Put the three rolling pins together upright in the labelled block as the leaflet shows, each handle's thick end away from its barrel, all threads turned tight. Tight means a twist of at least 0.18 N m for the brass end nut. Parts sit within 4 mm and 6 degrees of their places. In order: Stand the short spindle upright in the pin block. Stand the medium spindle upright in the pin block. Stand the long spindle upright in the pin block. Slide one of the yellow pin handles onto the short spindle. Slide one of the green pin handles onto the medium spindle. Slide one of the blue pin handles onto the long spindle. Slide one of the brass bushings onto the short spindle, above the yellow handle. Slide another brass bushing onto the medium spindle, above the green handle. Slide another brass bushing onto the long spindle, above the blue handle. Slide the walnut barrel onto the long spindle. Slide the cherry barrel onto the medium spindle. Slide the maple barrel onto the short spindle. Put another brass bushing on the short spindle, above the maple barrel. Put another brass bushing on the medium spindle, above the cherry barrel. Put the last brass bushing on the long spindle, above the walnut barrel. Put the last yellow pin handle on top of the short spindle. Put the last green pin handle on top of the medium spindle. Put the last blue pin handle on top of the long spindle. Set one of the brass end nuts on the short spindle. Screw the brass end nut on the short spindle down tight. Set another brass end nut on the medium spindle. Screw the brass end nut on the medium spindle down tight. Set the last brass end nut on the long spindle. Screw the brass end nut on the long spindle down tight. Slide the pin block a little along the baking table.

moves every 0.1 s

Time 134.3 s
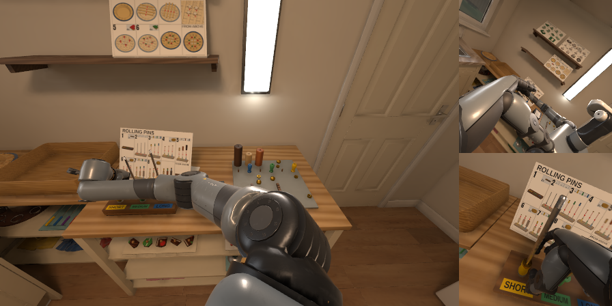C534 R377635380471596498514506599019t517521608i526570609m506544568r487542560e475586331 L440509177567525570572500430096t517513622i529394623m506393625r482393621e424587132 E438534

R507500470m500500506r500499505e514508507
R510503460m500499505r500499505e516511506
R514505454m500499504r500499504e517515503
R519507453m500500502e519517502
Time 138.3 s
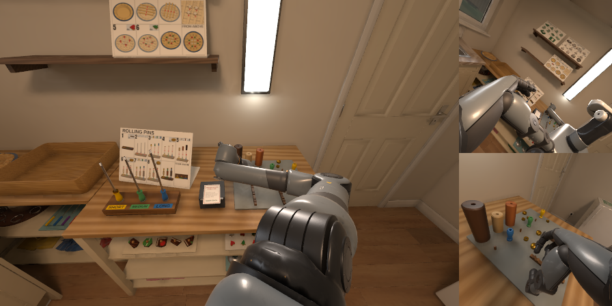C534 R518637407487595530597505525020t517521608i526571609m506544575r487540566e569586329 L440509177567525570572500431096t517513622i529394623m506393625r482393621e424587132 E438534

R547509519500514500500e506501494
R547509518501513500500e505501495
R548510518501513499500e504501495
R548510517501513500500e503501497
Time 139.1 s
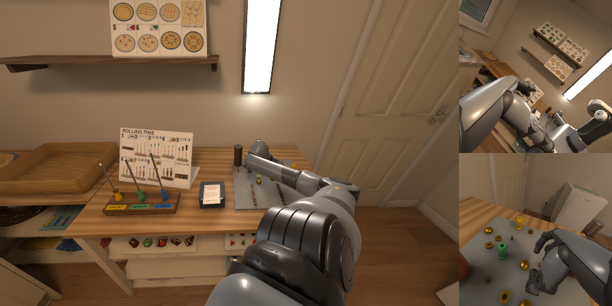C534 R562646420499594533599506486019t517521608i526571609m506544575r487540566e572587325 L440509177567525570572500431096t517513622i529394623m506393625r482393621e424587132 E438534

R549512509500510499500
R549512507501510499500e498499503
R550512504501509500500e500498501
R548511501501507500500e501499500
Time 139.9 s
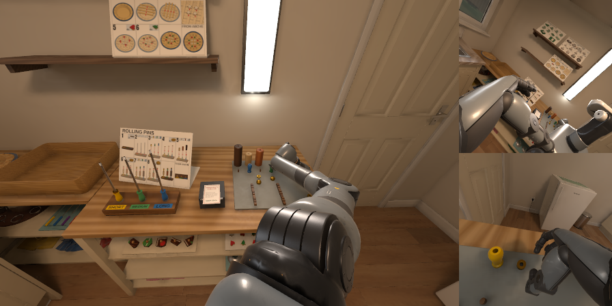C534 R597655422505594533595506468019t517521608i526571609m506544575r487540566e571587325 L440509177567525570572500431096t517513622i529394623m506393625r482393621e424587132 E438534

R503501499
hold
hold
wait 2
R498507505
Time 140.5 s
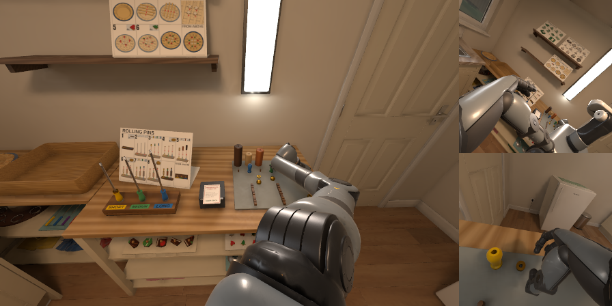C534 R597655422506594533595506468019t517521608i526571609m506544575r487540566e572588325 L440509177567525570572500430096t517513622i529394623m506393625r482393621e424587132 E438534

R497514510
R498515511
R499514510
R501513509
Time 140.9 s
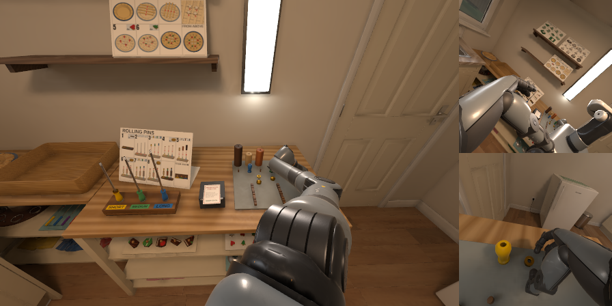C534 R597661426505594533595506468019t517521608i526571609m506544575r487540566e563591330 L440509177567525570572500431096t517513622i529394623m506393625r482393621e424587132 E438534

R502510507
R501505504
hold
hold
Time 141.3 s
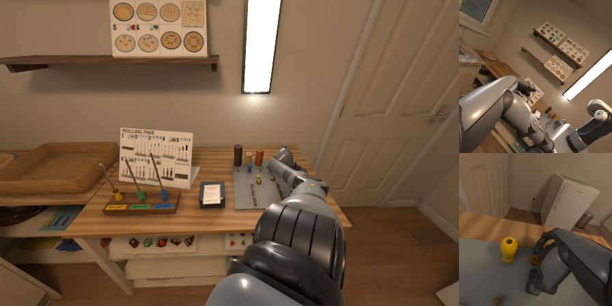C534 R597664428506594533595506468019t517521608i526571609m506544575r487540566e558592334 L440509177567525570572500431096t517513622i529394623m506393625r482393621e424587132 E438534

hold
Rt500506500i499494500
Rt500511500i499489500
Rt500511500i499489500
Rt500508500i499495500
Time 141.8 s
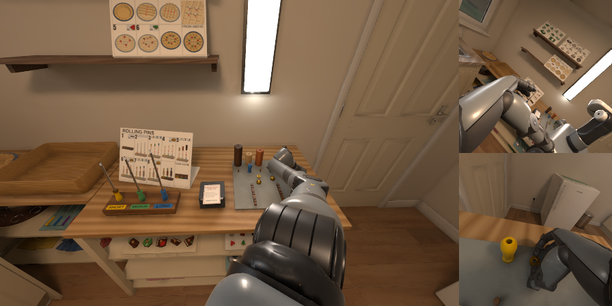C534 R597664428506594533595506468007t517530608i525562610m506544575r487540566e558592334 L440509177567525570572500431096t517513622i529394623m506393625r482393621e424587132 E438534

Rt501497499i500497498
Rt501505496i499489493m500500498r500500498
Rt502513492i498482488m500500497r500500497
Rt503518492i499483489m500500497
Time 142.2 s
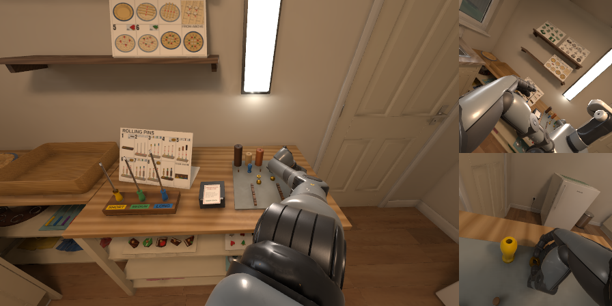C534 R597664428505594533595506468007t517529607i525560608m506544573r487540565e558592333 L440509177567525570572500430096t517513622i529394623m506393625r482393621e424587132 E438534

Rt503516494i499483491m500500497r500500497
Rt502512496i499487494m500500497r500500497
Rt501508497i499490495m500500497
R500501500t501507497i499491495m500500497r500500497
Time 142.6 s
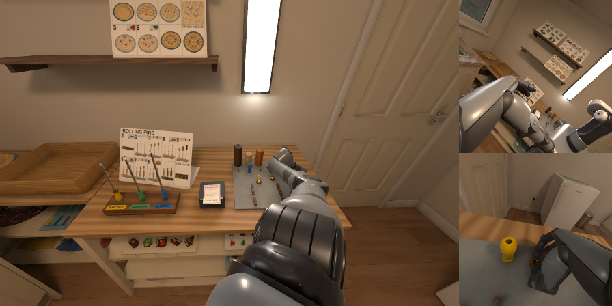C534 R597664428506594533595506468006t516529607i525560609m506544569r487540561e558592334 L440509177567525570572500431096t517513622i529394623m506393625r482393621e424587132 E438534

Rm500500497
R500497500t502507497m500500497r500501497
R500489500t502508497i499490495m500500497
R494482501t502505498i499493496m500500497r500501498
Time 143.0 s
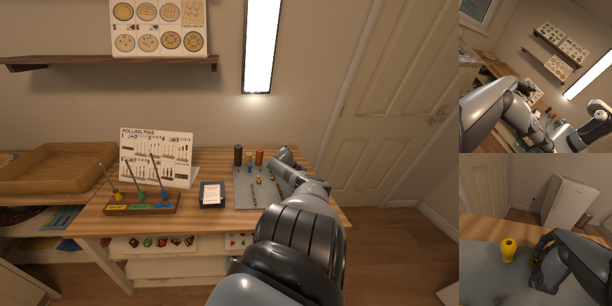C534 R597662428506594533595506468006t516529607i525560609m506544565r487541558e560591333 L440509177567525570572500430096t517513622i529394623m506393625r482393621e424587132 E438534

R484480501m500501498r500501499
R472480501r500501499
R461479502t502506497i499491495r500501499e504493501
R454479503t502507497i499490495
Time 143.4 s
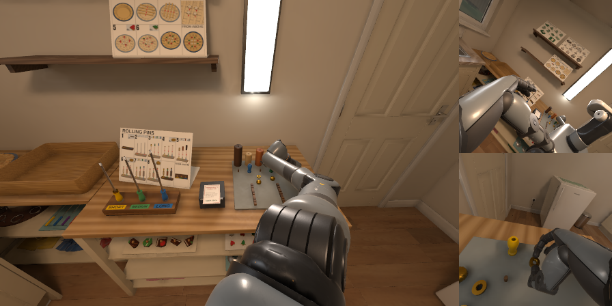C534 R585653429506594534595506468007t517529607i525560609m506545563r486542557e564589332 L440509177567525570572500430096t517513622i529394623m506393625r482393621e424587132 E438534

R452479504t502509497i499489494
R452479504t502510496i499488493
R451479504500498500500t502511495i499487492
R452480503499495500500t502512495e490496508
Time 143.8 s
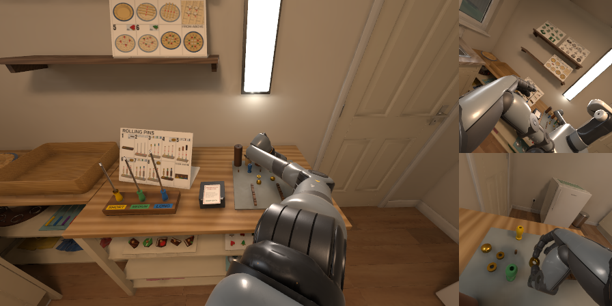C534 R564644430505594534595506469007t517529607i525560610m506545563r486543556e560588334 L440509177567525570572500430096t517513622i529394623m506393625r482393621e424587132 E438534

R452481503499492500500t502510496i499488493e492494508
R452480503500490501500t502508497i499490494
R453481503500490501500t502506498i499491495
R453480503500489500500t502503498i500494496
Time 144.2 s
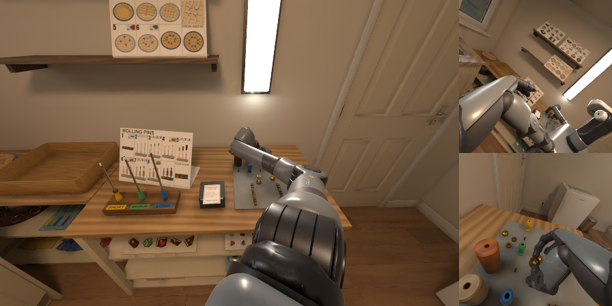C534 R543635432501594534598506482007t517529607i525560610m506545563r486543556e556586338 L440509177567525570572500430096t517513622i529394623m506393625r482393621e424587132 E438534

R452480503500487500500
R453480502499487500500
R453481501499486500500i500493496e488493508
R452480501500485501500t501504498e488492509
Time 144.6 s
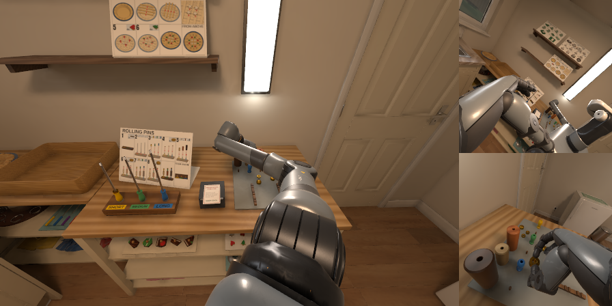C534 R521626433494594533600505503007t517529607i525560609m506545563r486543556e550584342 L440509177567525570572500430096t517513622i529394623m506393625r482393621e424587132 E438534

R453481501500486501500t501505498i500491495e486493508
R453481500500485500500
R452480500500484500500t501506498
R453480499500484501500t501505498i500492496
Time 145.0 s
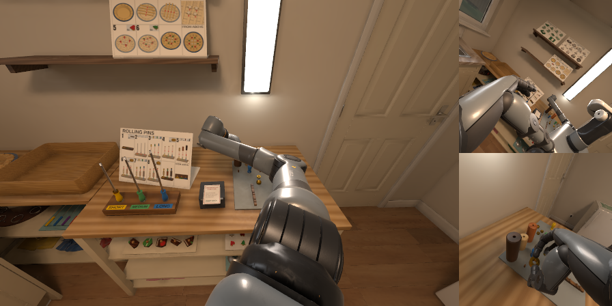C534 R500618433487594531597505525007t517529607i525560609m506545563r486543556e543582345 L440509177567525570572500431096t517513622i529394623m506393625r482393621e424587132 E438534

R453480498500484501500
R453480497500484500500
R453480497500483500500e482492507
R453481495500483501500e483492506
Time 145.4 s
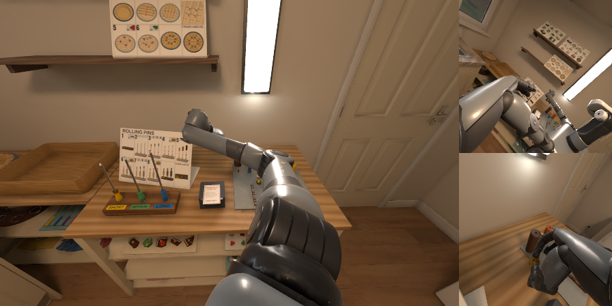C534 R479609432480594526587505549007t517529607i525560609m506545563r486543556e535579348 L440509177567525570572500431096t517513622i529394623m506393625r482393621e424587132 E438534

R453481493500483501500
R453481492500483501500t501504499
R454482490500483501500t501505498
R454483487500483500500t501504499
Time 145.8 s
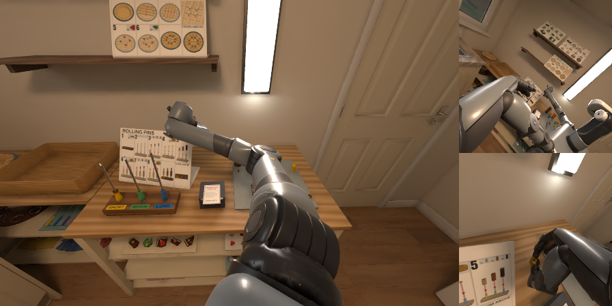C534 R458601428473594520572506569007t517529607i525560609m506545563r486543556e525577350 L440509177567525570572500431096t517513622i529394623m506393625r482393621e424587132 E438534

R454483485500483500500
R454484482500483501500t501504498
R456485479500484501500
R458487475500485501500e483497500
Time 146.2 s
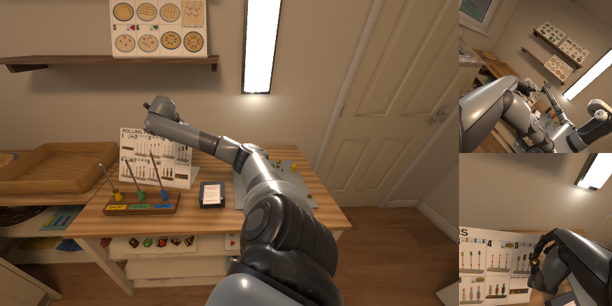C534 R437594420469594512552506585007t517529608i525560609m506545563r486543556e516576351 L440509177567525570572500431096t517513622i529394623m506393625r482393621e424587132 E438534

R460488471500486501500e484496500
R462491467500487500500
R464493464500489500500
R468496461500492500500
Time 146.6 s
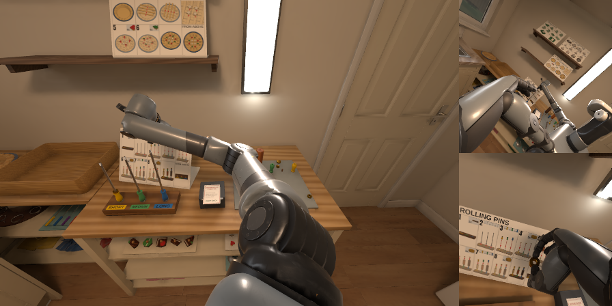C534 R420590406468594506535506594007t517529607i525560609m506545563r486543556e508576350 L440509177567525570572500430096t517513622i529394623m506393625r482393621e424587132 E438534

R471498457
R475500456e483505495
R479502458e485504495
R484502465
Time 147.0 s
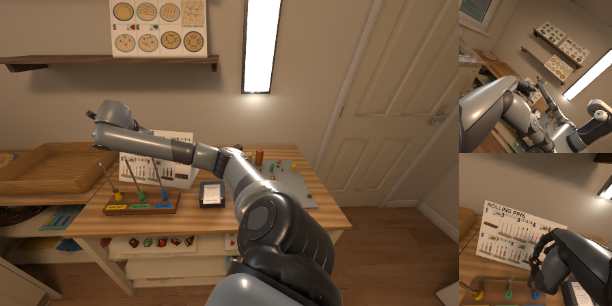C534 R409590387467594506532505595007t517529607i525560609m506545563r486543556e501578348 L440509177567525570572500430096t517513622i529394623m506393625r482393621e424587132 E438534

R490502474499499500500t501505498
R495502485
R498501495
R500500499
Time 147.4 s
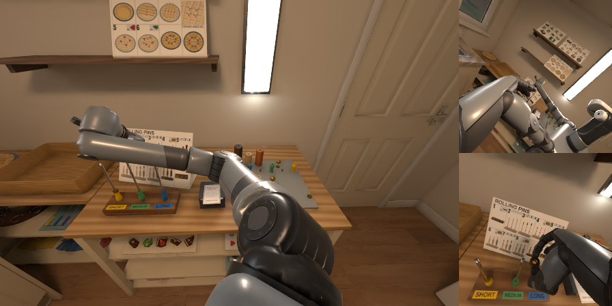C534 R406590379467594505531506595007t517529607i525560609m506545563r486543556e498579347 L440509177567525570572500430096t517513622i529394623m506393625r482393621e424587132 E438534

hold
hold
R494500504
R488502508
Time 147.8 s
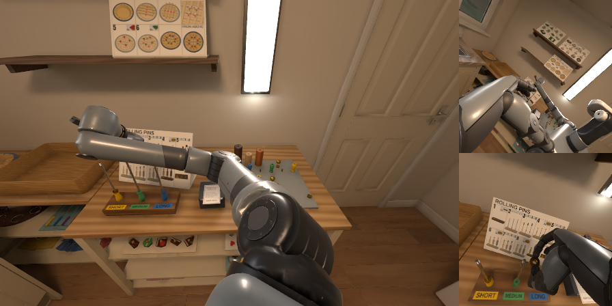C534 R404591380467594505531506595007t517529607i525560609m506545563r486543556e496579346 L440509177567525570572500431096t517513622i529394623m506393625r482393621e424587132 E438534

R487503508501500499500
R489504506
R494505503
R498505500
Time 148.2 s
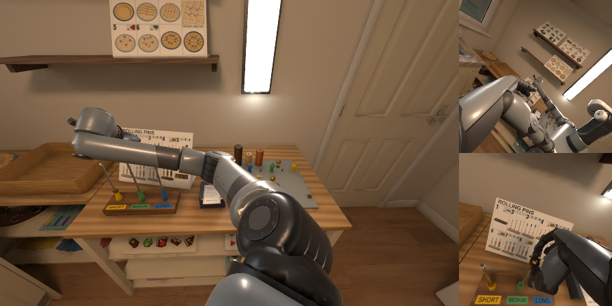C534 R400593383468595505531505595007t517529607i525560609m506545563r486543556e493578345 L440509177567525570572500431096t517513622i529394623m506393625r482393621e424587132 E438534

R500506500
R501505500
R500505500
R500504500
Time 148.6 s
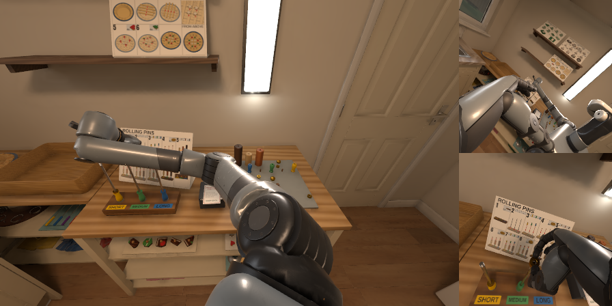C534 R400595383468595505531505595007t517529607i525560609m506545563r486543556e493579345 L440509177567525570572500431096t517513622i529394623m506393625r482393621e424587132 E438534

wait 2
R500500500
hold
R500502500
R500509500
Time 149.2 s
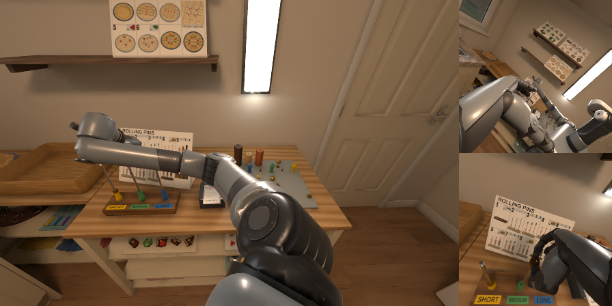C534 R400596383468595506531505595007t517529607i525560609m506545563r486543556e493580345 L440509177567525570572500431096t517513622i529394623m506393625r482393621e424587132 E438534

R500517500
R501524500
R501528500e507509499
R500529500e506508499
